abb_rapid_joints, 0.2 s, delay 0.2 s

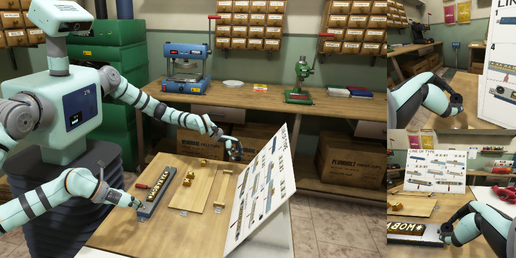R joints -1 52 -28 140 30 -64 110, 361 -161 64, 21 64 -74, 95 -30 1, 13, tips 13 20 105, 13 55 105, 5 37 56. L joints 39 39 -31 86 33 -62 115, 645 228 66, 45 -49 -74, -74 -67 -1, 13, tips 13 -21 105, 12 -55 105, 5 -37 54. Torso joints 293. Base. Camera 705 -784 631, -23 89 -40, 97 25 1
T_ROB_R: MoveAbsJ [-0.5,52.0,-27.6,140.2,30.1,-63.8,109.6], vmax, fine, tool0;
T_ROB_R: g_MoveTo 12.7;
T_ROB_R: Set_thumb [13.4,20.4,104.6];
T_ROB_R: Set_index [12.5,54.7,105.4];
T_ROB_R: Set_middle [5.4,36.7,55.9];
T_ROB_L: MoveAbsJ [39.0,38.8,-31.1,86.0,33.5,-62.4,115.3], vmax, fine, tool0;
T_ROB_L: g_MoveTo 12.8;
T_ROB_L: Set_thumb [12.6,-20.8,104.7];
T_ROB_L: Set_index [12.5,-55.1,105.3];
T_ROB_L: Set_middle [5.3,-37.3,54.3];
Set_torso [292.9];
Set_base [0.0,0.0,0.0];

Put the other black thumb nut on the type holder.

T_ROB_R: MoveAbsJ [2.5,44.4,-31.3,137.0,26.5,-69.1,111.2], vmax, fine, tool0;
T_ROB_R: g_MoveTo 0.0;
T_ROB_R: Set_thumb [14.2,31.6,101.5];
T_ROB_R: Set_index [14.5,44.2,102.3];
T_ROB_R: Set_middle [5.4,37.6,53.4];
T_ROB_L: MoveAbsJ [24.8,45.7,-30.8,112.2,35.2,-68.1,118.2], vmax, fine, tool0;
T_ROB_L: g_MoveTo 0.0;
T_ROB_L: Set_thumb [13.7,-34.3,101.1];
T_ROB_L: Set_index [14.5,-42.6,101.8];
T_ROB_L: Set_middle [5.3,-37.7,53.3];
Set_base [0.2,0.1,0.0];
